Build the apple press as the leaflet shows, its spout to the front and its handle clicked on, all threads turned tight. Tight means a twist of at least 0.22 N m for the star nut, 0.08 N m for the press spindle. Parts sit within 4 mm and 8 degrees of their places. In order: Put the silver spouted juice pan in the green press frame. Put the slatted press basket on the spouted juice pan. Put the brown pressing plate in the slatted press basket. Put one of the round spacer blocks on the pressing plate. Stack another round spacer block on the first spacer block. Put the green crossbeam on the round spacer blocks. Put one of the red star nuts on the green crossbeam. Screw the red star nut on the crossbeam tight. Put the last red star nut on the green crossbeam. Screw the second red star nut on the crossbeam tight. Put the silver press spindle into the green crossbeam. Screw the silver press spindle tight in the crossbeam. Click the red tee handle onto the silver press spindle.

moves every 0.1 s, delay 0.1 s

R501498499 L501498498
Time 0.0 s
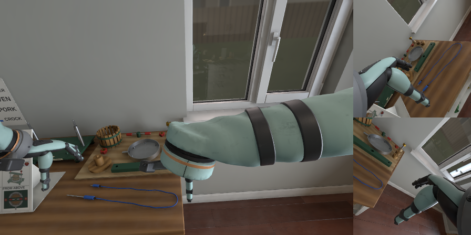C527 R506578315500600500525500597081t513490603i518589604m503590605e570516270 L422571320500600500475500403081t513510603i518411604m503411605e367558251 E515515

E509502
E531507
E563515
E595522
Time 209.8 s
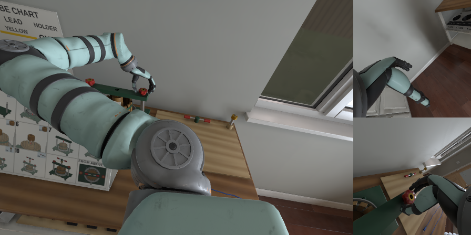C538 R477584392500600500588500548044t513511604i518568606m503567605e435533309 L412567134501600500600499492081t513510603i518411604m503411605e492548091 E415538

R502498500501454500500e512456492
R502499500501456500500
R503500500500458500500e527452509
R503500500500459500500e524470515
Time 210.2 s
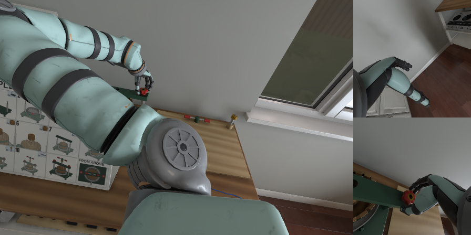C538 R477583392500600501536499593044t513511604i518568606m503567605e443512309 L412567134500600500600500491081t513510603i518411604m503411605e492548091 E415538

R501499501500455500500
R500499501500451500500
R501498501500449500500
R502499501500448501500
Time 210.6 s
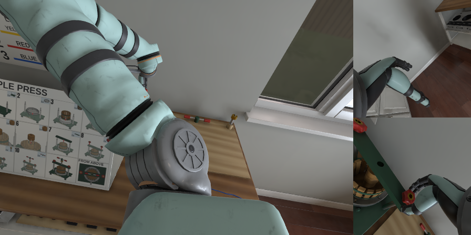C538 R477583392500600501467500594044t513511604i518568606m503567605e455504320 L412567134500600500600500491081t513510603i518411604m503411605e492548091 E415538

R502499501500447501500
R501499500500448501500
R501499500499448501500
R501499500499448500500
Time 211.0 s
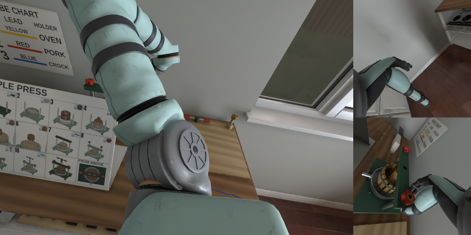C538 R476583392499600501409499542044t513511604i518568606m503567605e469504334 L412567134500600500600500491081t513510603i518411604m503411605e492548091 E415538

R501499499499447500500
R502499499499449500500t500502500i500498499e525512522
R503498499499464500500t500505500i500495499m500496500
R502498499500483501500t500505500i500495500
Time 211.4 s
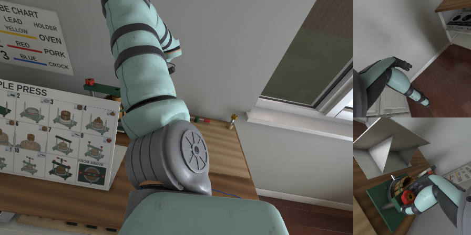C538 R477584392500600499406499466042t513512604i518566605m503567605e479509342 L412567134500600500600500491081t513510603i518411604m503411605e492548090 E415538

R501498499500494501500t500505500i500495500m500496500
R500498499500499500500t500504500i500496500m500496500
Rt500504500i500498500m500496500
R501499500500501500500t500501500i500501500m500496500
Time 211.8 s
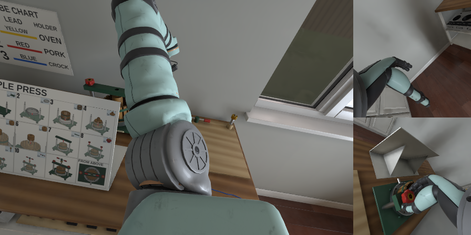C538 R477583392499600499410499457033t513516604i518562605m503563605e479509343 L412567134500600500600500491081t513510603i518411604m503411605e492548091 E415538

R501499500500516500500t500499500m500496500
R501498500500537500500t500501500i500499500m500501500
R501498499500548500500t501510498i500494499m500498499
R502498498500551500500t502518496i499489498m500496499
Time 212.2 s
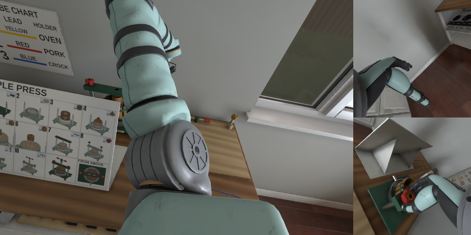C539 R476584392499600499400499494033t512516605i518562605m503560605e474505338 L412567134500600500600500491081t513510603i518411604m503411605e492548090 E415538

R502498499501552500500t502522494i499487497m500494498
R501498500501552500500t503519495i499487497
R500498500500551500500t503520495i499486497m501493498e467498469
R500498500500551500500
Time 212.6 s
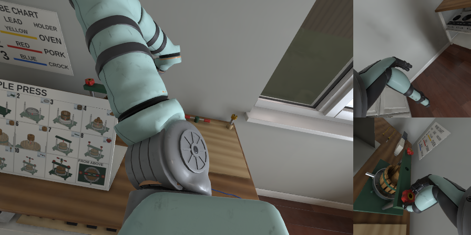C538 R477584392499600501427499568028t511519604i518560605m503559605e461503326 L412567134500600500600500492081t513510603i518411604m503411605e492548091 E415538

R501498500500551500500m501494499
R500499499500551499500
R500499499499548499500
R500499500500543499500
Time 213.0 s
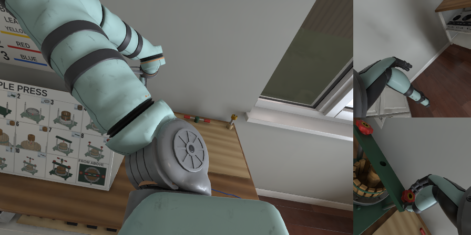C538 R477584392499600501497499600028t511519604i518561605m504559605e447509312 L412568134500600500600500492081t513510603i518411604m503411605e492548091 E415538

R500499500501541499500
R500498501500542500500
R500499501500543500500
R500499501500546499500
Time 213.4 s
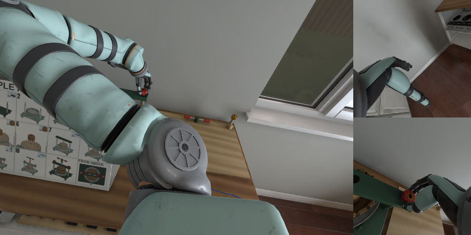C538 R477584392499600501558500582028t511519604i518560605m504559605e436525307 L412568134500600500600500492081t513510603i518411604m503411605e492548091 E415538

R500499501499550499500t505520494
R501499501499552499500
R501499501499551499500t505517496i500488497m500494498e513506532
R501498501499535499500t501507499i500495499m500498499
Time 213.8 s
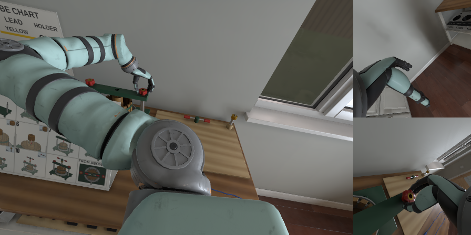C538 R477584392500600501598500519028t511519604i518560605m504559605e437536317 L412568134500600500600500491081t513510603i518411604m503411605e492548091 E415538

R501498501499516499500t499500500i500501500m500501500
Rt499499500
R501499500500501500500t500498500i499502500m500502500
Rt501498500i500502500m500502500
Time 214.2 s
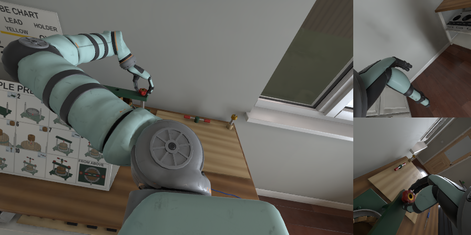C538 R477584392502600501600498495032t510517605i518562606m503561605e439536320 L412568134500600500600500491081t513510603i518411604m503411605e492548091 E415538

Rt501495500i500504500m500505500
Rt502494500i500506500m500506500
Ri500504500
Rt502498500i500502500
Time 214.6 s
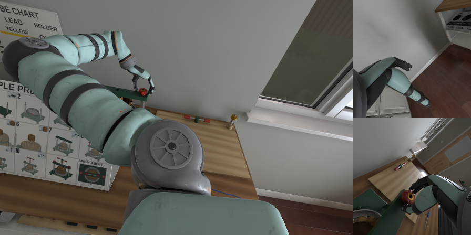C538 R477584392502600501600498495042t511512605i518567606m503567605e439536320 L412568134500600500600500491081t513510603i518411604m503411605e492548091 E415538

hold
R501498500500492500500
R501499500500471501500e490500481
R501499499500455501500
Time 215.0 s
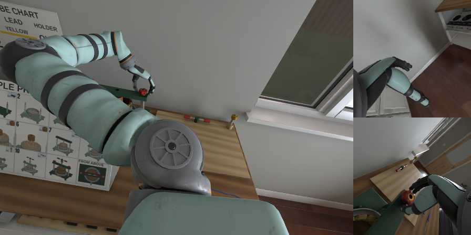C539 R477584392500600500599500515043t512512605i518568606m503567605e437536315 L412567134500600500600500491081t513510603i518411604m503411605e492548090 E415538

R501498498500449500500
R502497499500450499500e499472478
R503498500501453500500
R502499501501455500500e526438500
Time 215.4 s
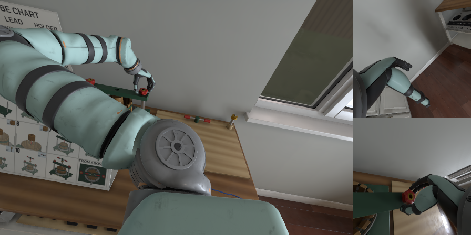C538 R477583392500600501561500579043t513512605i518568606m503568605e437523307 L412568134500600500600500492081t513510603i518411604m503411605e493548091 E415538

R502499501501458500500
R503499499500462500500e534456513
R502500499499461500500e521483515
R500499501500455500500
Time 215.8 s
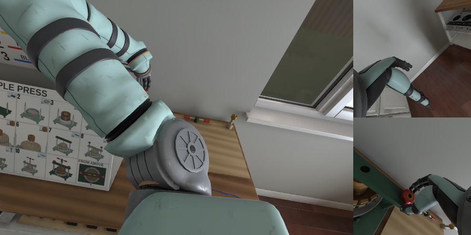C538 R477584392500600500504500600043t513512605i518568606m503568605e450504313 L412568134500600500600500492081t513510603i518411604m503411605e492548091 E415538

R500499502501450500500
R501499501501448501500
R502499500500447501500
R502499500499448501500e537498532
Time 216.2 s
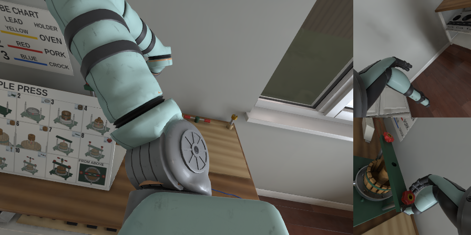C538 R477584392500600501432499574043t513512605i518568606m503568605e464500325 L412567134500600500600500491081t513510603i518411604m503411605e492548091 E415538

R502499500499448500500
R501499500499447500500
R501499499499448500500
R501499499499449500500
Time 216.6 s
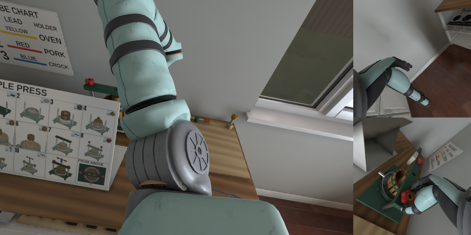C538 R476583392499600500401499512043t513512605i518568606m503568605e474502335 L412567134500600500600500491081t513510603i518411604m503411605e492548091 E415538

R502498499499455501500t500505500i500496500m500496500
R502498500500473501500t500506500i500495500m500495500
R502499500500490500500i500495500m500495500
Rt500505500i500494500m500495500
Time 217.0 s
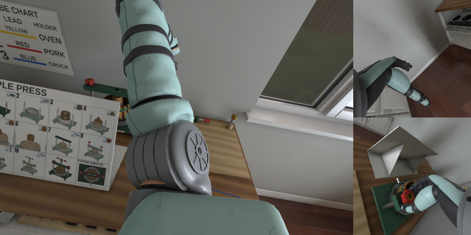C539 R477583392499600499409499458035t513516605i518564606m503563605e482508343 L412567134500600500600500491081t513510603i518411604m503411605e492548090 E415538

R501498498500500500500t500504500i500494500m500495500
Rt500504500i500499500m500495500
R501498500500506500500t500502499i500497499m500499499
R501499500500526500500t501510498i500493498m500498499
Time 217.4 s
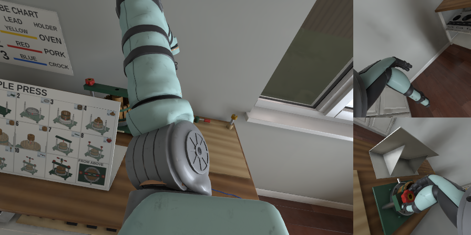C538 R477583392499600499408499461031t512517605i518562606m503560606e482507343 L412567134500600500600500491081t513510603i518411604m503411605e492548090 E415538

R501499499500545500500t502518495i500487497m500495498e486483482
R501498499500551500500t503521494i499485496m500493498
R501498499500551500500
R501498500500551500500
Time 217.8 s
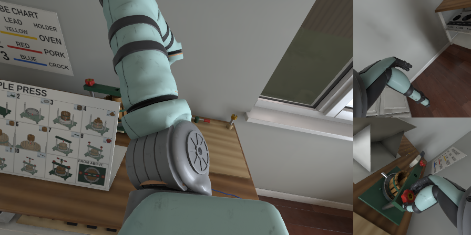C538 R476584392499600500406499533028t512519604i518560605m503560605e473501334 L412567134500600500600500492081t513510603i518411604m503411605e492548091 E415538

R501498500500552500500
R500498499501551499500t503520494
R500498500500551499500e463504466
R501498500500551500500
